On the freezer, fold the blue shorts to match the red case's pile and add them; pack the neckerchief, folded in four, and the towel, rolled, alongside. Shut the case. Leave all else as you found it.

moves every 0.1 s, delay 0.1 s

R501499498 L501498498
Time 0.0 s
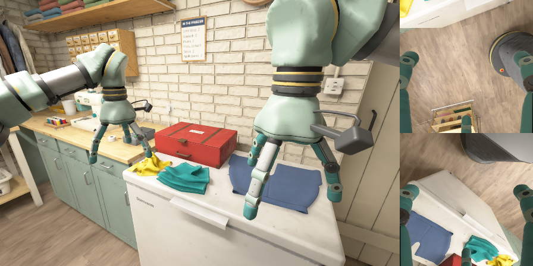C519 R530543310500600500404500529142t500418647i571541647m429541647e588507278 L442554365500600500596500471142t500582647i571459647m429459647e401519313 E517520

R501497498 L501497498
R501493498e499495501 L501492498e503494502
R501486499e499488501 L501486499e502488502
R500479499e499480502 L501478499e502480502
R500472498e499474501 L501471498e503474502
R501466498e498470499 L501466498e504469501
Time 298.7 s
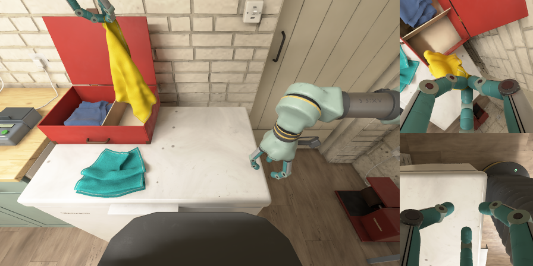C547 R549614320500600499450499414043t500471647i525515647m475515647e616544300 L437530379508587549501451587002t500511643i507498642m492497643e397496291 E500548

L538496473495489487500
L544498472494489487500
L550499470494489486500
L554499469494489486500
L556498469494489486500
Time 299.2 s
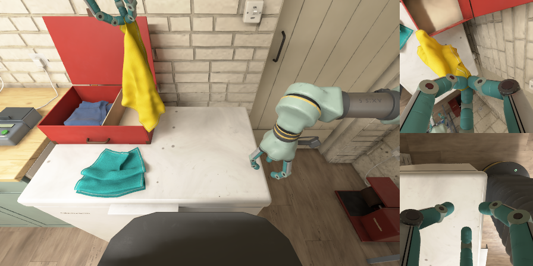C547 R549614320500600499450499414043t500471647i525515647m475515647e616544300 L455529368516588546478458588002t500511643i507498642m492497643e399493290 E500548

L557499470494489487500
L556500472493489488500e523492508
L554501474492489488500
L553503475491491490500
L551507476490492491500
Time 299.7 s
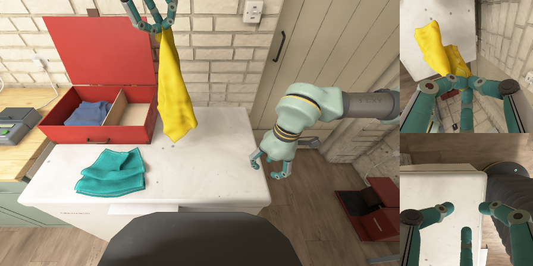C547 R549614320500600499450499414043t500471647i525515647m475515647e616544300 L478529357525588541458472586002t500510643i507498642m492497643e406490292 E500548

L551512478489492492500
L550516479489492492500
L548519480489493493500
L544520482490494493500
L537517485492495494500
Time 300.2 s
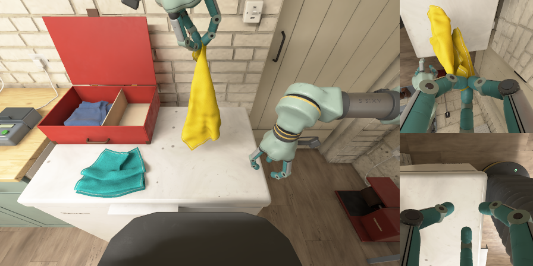C547 R549614320500600499450499414043t500471647i525515647m475515647e616545300 L499535348530590530447490584002t500510643i507498642m492496643e417490298 E500548

L528513488494496495500
L517508492
hold
hold
hold
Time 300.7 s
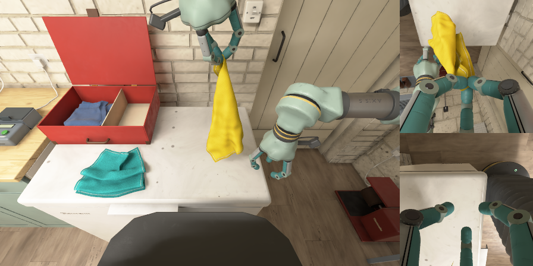C547 R549614320500600499450499414043t500471647i525515647m475515647e615545300 L509540345534591525443498582001t500510643i507498642m492496643e424492302 E500548

hold
hold
hold
L498499500
hold
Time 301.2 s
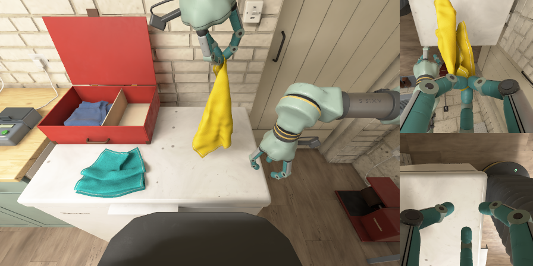C547 R549614320500600499450499414043t500471647i525515647m475515647e616545300 L509540345534591525443499582001t500510643i507498642m492496643e424492303 E500548

hold
hold
hold
hold
hold
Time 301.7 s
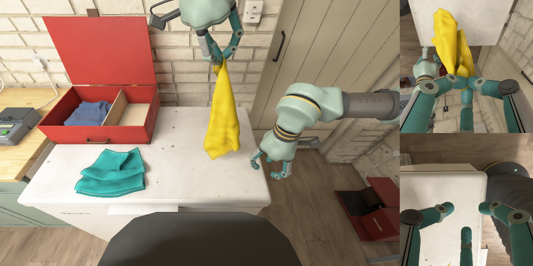C547 R549614320500600499450499414043t500471647i525515647m475515647e616545300 L509540345534591525443499582001t500510643i507498642m492496643e424492303 E500548

hold
hold
hold
hold
hold
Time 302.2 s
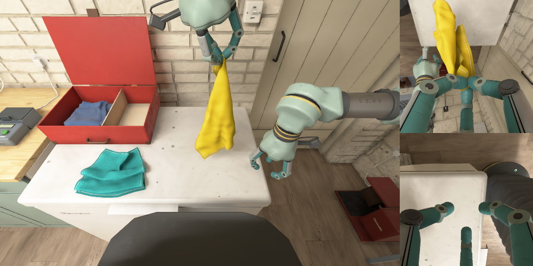C547 R549614320500600499450499414043t500471647i525515647m475515647e616545300 L509540345534591525443498582001t500510643i507498642m492496643e424492303 E500548

hold
hold
hold
hold
hold
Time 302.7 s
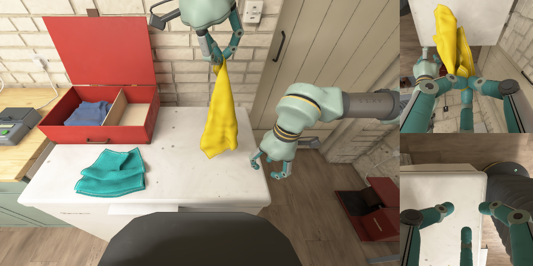C547 R549614320500600499450499414043t500471647i525515647m475515647e616545300 L509540345534591525443498582001t500510643i507498642m492496643e424492303 E500548

hold
hold
hold
hold
hold
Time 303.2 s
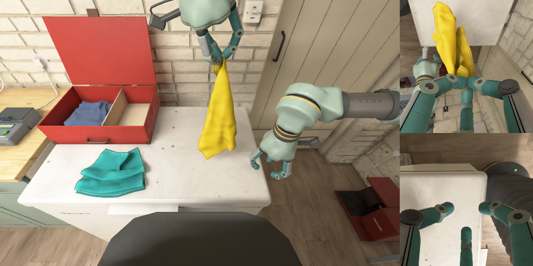C547 R549614320500600499450499414043t500471647i525515647m475515647e616545300 L509540345534591525443498582001t500510643i507498642m492496643e424492303 E500548

hold
hold
hold
hold
hold
